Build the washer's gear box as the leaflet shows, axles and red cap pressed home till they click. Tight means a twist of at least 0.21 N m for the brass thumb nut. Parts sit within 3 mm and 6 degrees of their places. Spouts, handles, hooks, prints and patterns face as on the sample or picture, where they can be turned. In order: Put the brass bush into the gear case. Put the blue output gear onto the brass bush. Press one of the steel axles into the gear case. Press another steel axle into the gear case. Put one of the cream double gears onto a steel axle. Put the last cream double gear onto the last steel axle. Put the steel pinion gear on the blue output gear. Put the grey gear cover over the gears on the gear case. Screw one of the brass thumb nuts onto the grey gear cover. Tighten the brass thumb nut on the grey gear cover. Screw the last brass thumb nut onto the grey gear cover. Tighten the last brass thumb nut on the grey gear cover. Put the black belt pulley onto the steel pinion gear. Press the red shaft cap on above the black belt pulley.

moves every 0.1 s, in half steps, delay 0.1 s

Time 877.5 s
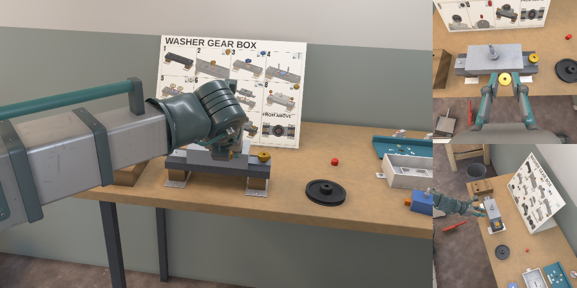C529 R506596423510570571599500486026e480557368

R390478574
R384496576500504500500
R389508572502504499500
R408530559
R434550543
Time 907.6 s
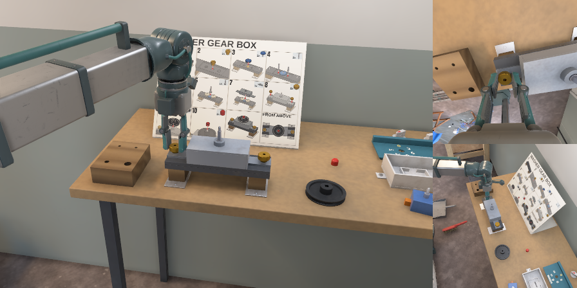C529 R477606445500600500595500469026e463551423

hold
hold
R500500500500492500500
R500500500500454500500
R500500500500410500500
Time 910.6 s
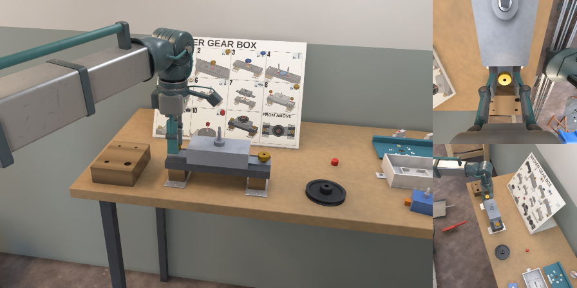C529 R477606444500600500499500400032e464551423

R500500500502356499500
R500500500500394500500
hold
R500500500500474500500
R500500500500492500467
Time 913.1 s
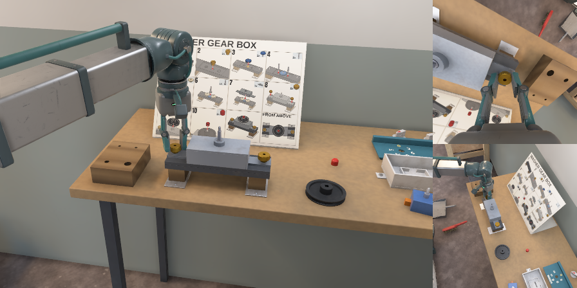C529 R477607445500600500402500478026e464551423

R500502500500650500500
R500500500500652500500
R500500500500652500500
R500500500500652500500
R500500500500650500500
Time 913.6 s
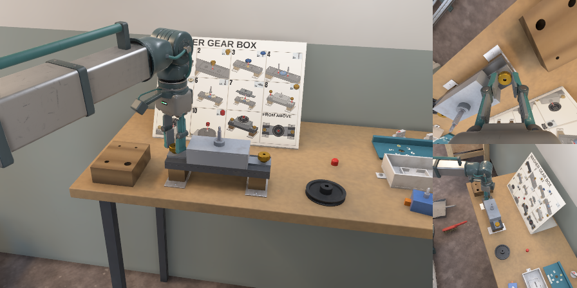C529 R477607445500600500431500573026e464551423

R500502500500650500500
R500502500500650500500
R500502500500652500500
R500500500500652500500
R500500500500652500500
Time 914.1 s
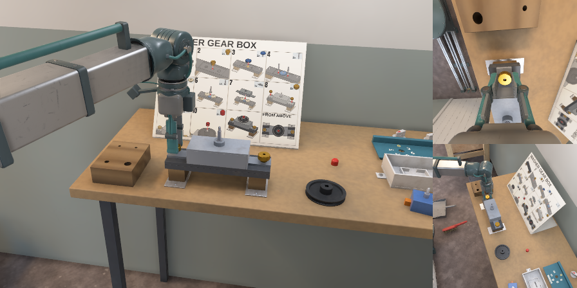C529 R477607445500600500527500596026e464551424

R500502500500652500500
R500502500500650500500
R500502500500650500500
R500502500500650500500
R500500500500644500500
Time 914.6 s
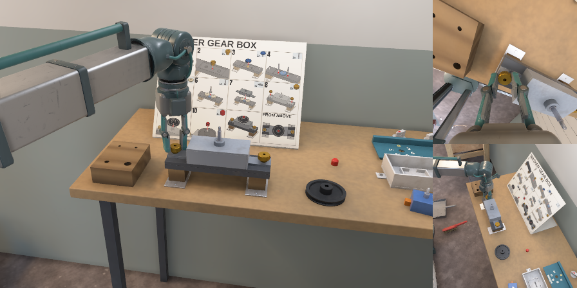C529 R477607445500600500597500526026e464551423

R500500500500606500500
hold
R500500500500526500500
hold
hold
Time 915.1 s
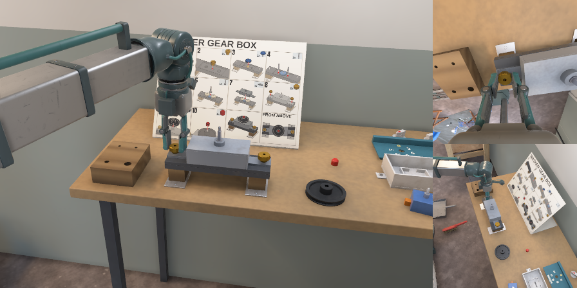C529 R477607445500600500595500470026e464551423

hold
R500500500500500500510
R500500500500500500506
hold
hold
R500500500500492500500
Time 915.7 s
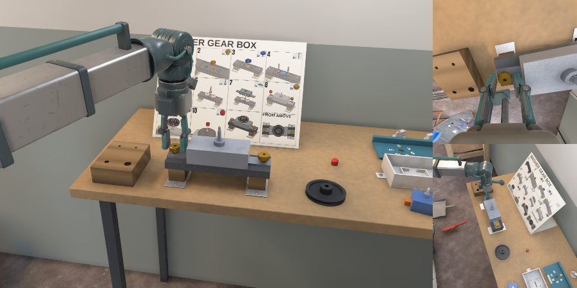C529 R477607445500600500595500469032e464551423

R500500500500456500500
R500500500500412500500
R500500500500378500500
R500500500500360500500
R500500500500354500500
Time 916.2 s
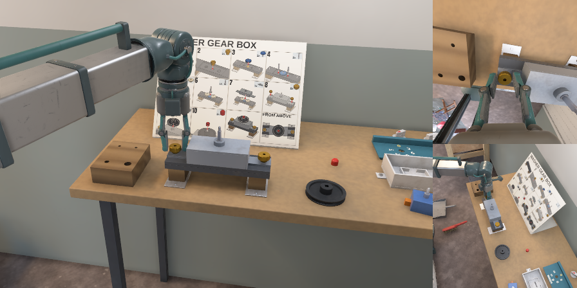C529 R477607445500600500599500515032e464551423

R500500500500352500500
R500500500500352500500
R500500500500352500500
R500500500500352500500
R500500500500352500500
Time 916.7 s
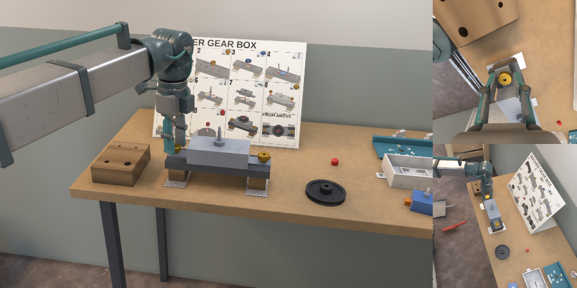C529 R477607445500600500539500592032e464551423

R500500500500350500500
R500500500500358500500
R500500500500396500500
R500500500500440500500
hold
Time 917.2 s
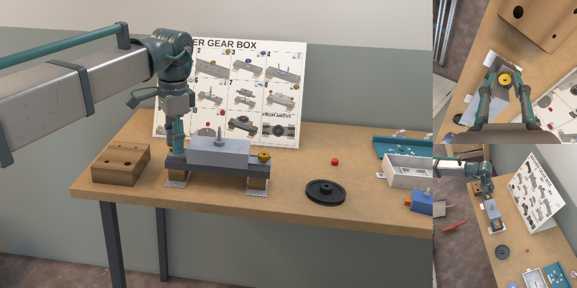C529 R477607445500600500452500588032e464551423

R500500500500492500468
hold
hold
hold
hold
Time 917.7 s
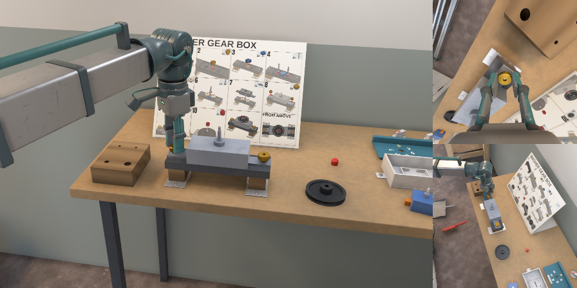C529 R477607445500600500446500584027e464551423

hold
hold
hold
R500502500500540500500
R500502500500580500500
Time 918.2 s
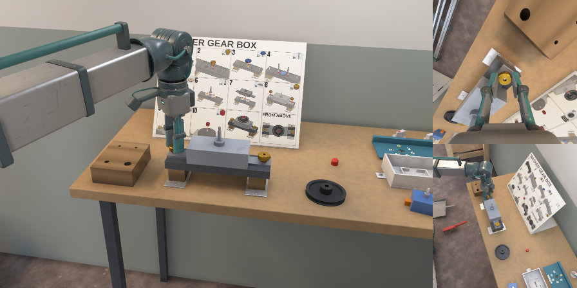C529 R477607445500600500447500585027e464551423

R500502500500612500500
R500502500500626500500
R500502500500630500500
R500502500500632500500
R500502500500634500500
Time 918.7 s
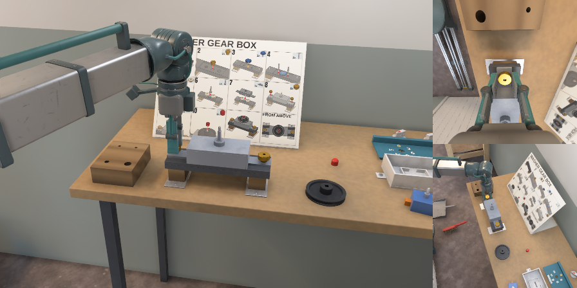C529 R477607445500600500521500598027e464551423

R500502500500634500500
R500502500500634500500
R500502500500630500500
R500502500500612500500
R500502500500590500500
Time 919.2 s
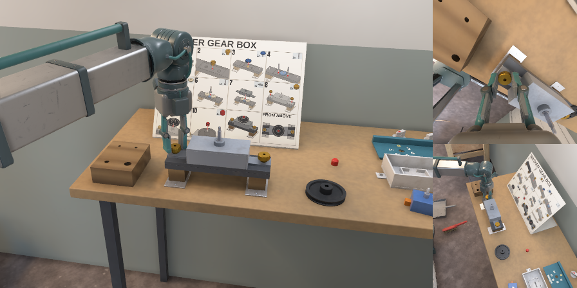C529 R477607445500600500590500544027e464551423

R500502500500574500500
R500502500500564500500
R500502500500546500500
R500502500500528500500
hold
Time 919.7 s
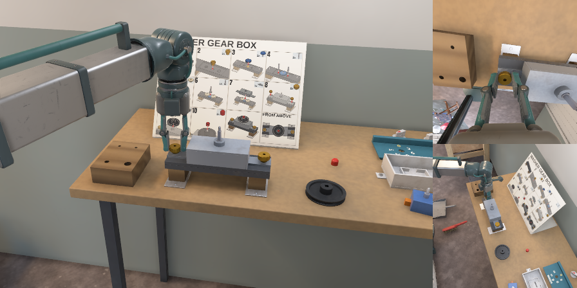C529 R477607445500600500600500500027e464551424

hold
hold
hold
R500500500500502500510
R500498500500502500506
hold
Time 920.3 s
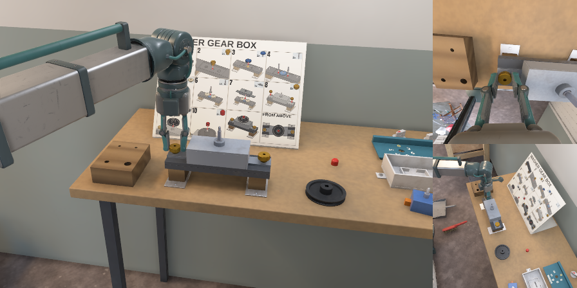C529 R477607445500600500600500497027e464551424

hold
hold
hold
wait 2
R500484500
R502462499
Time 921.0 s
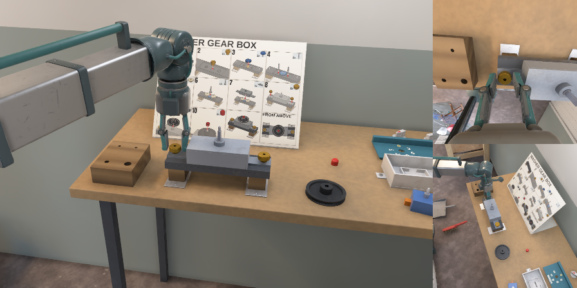C529 R477606445500600500600500496033e464551423

R509432498503500500500
R522410495504502499509
R545404489510506497500
R574410484515508493500
R605436474521512494500
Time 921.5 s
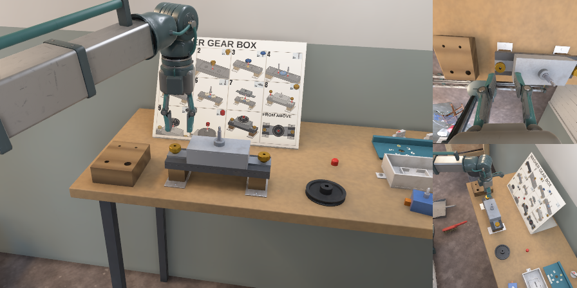C529 R481592444501600503600499495041e466540422

R627460469525514493500
R640482466527516491500
R644492465529516492500
R647496466531516490500
R649498465531516490500
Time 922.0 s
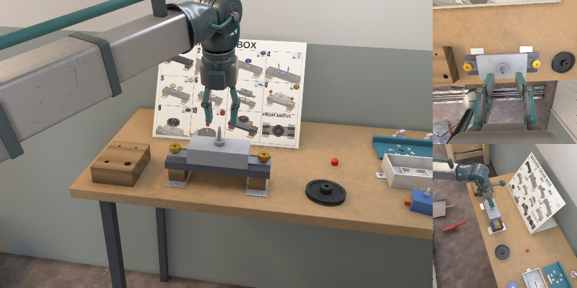C529 R507585438507598520599496484042e484534409

R649498465531516490500
R648500463531516493500
R648500463531516493500
R646502464532514495500
R643508467532514495500
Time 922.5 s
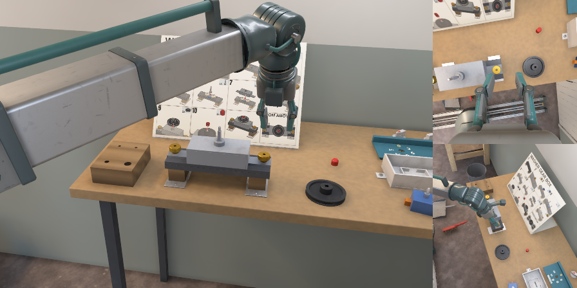C529 R536585431515591539596496473042e506537394

R636520467529514495500
R615538474525512495500
R590558481519510498500
R562574488514506499500
R539586494
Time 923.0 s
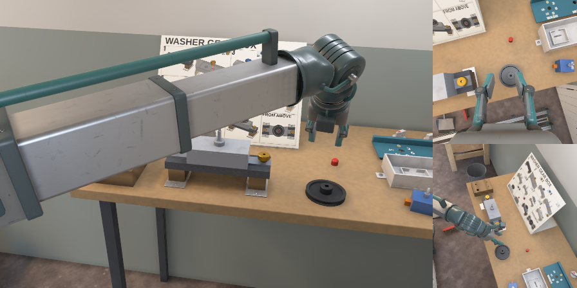C529 R560591425520582553594499465042e526545383

R522592498504502499500
R510594502
R504580502
R503560503
R501536502
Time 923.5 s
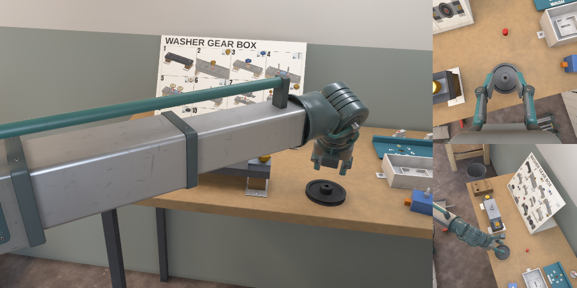C529 R564609425521581555593500464042e530562381

hold
hold
hold
hold
R500512503
R499524506
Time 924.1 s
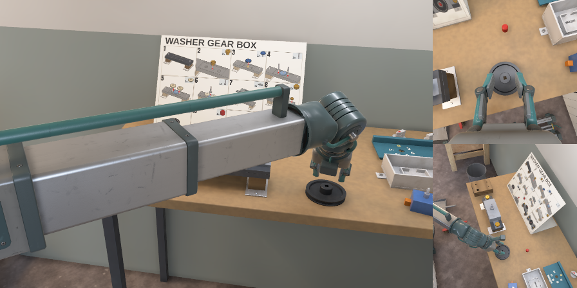C529 R564612425521581555593500464042e530565381

R501536507
R502542509
R503538510
R503530507
R502520506
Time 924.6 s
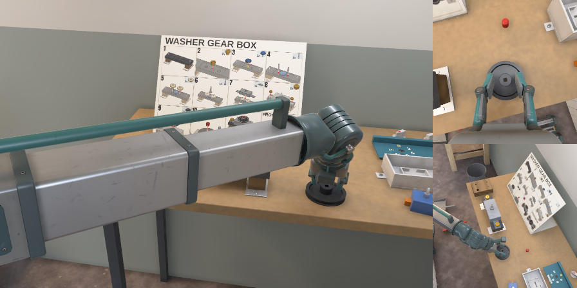C529 R564619427521581555593500464042e531571382

hold
hold
R500502500
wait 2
R500500500500500500460
R500500500500500500460
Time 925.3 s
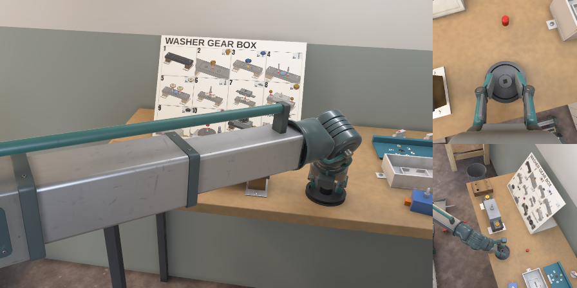C529 R564621427521581555593500464042e531573383

R500500500500500500460
R500500500500500500462
hold
hold
hold
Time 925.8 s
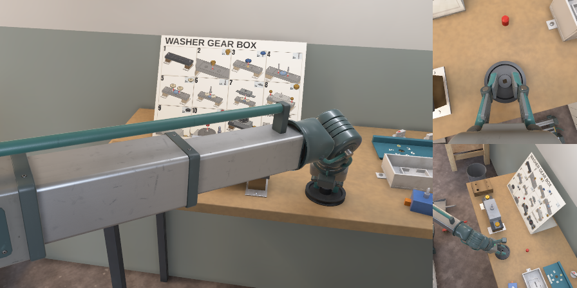C529 R564621427521581555593500464027e531573383

hold
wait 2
R500484500
R500464500
R500432500
R497408500
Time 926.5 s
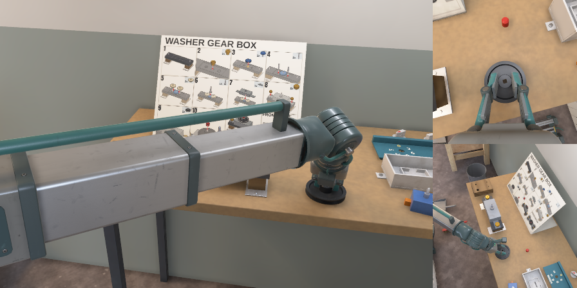C529 R564619427521581555593500464026e531571383

R488390502
R475386505500502500500
R452392511
R427404515500504500500
R401424521500504500500
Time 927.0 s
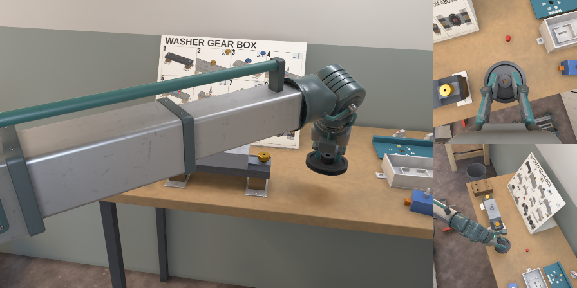C529 R561599428522581555593500463026e528554384

R379442526500506500500
R368458527500506500500
R362466529500506500500
R362470529500506500500
R360470531500506500500
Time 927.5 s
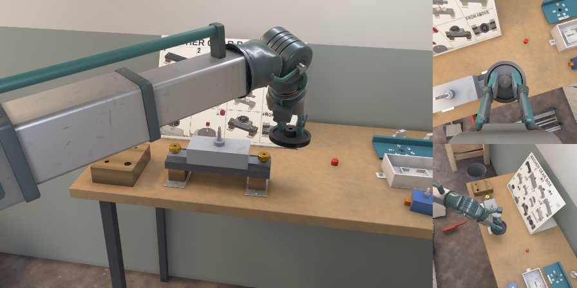C529 R538587433524581554591500460026e505544387

R362472529500506500500
R363474528501506502500
R381480524501506502500
R403488520
R434504514
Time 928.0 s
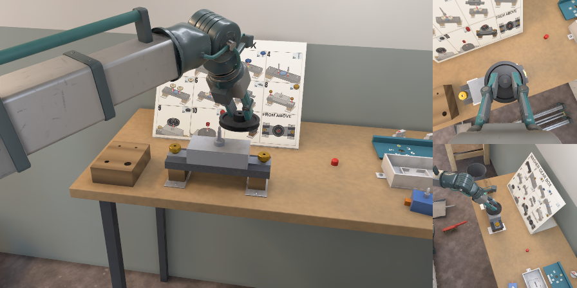C529 R511582439526581553590500456026e479539391

R462516507500502500500
R483518504
hold
hold
hold
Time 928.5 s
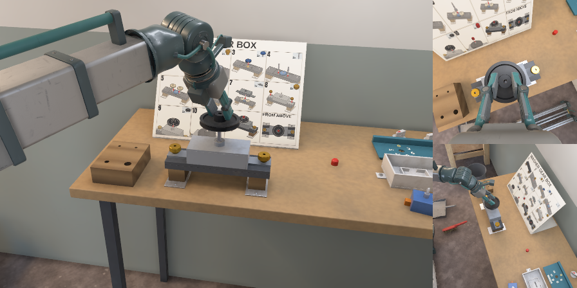C529 R503583441527581552589500454026e471541392

hold
R502502499500498500500
R500504497500494500500
R502508496
R500510497
R500512497
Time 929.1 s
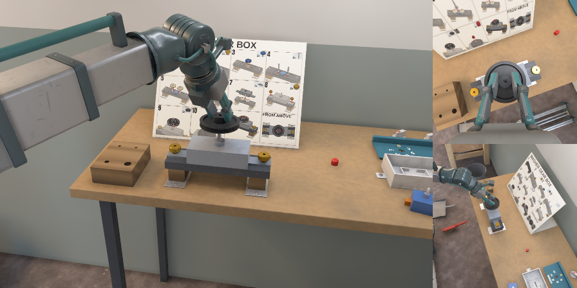C529 R503584440526581553590500456026e471542392

R500514500
R500514500
R500514500
R500514500
R499516498
